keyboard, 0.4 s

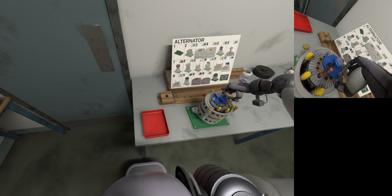R 404 438 320, 0 100 0, -51 0 86, 4, tips 14 26 90, 15 49 91, 6 37 56, -8 35 49. Base. Head -6 54. Camera 612, 0 81 58, 100 0 0

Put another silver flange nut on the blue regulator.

> f6 x4
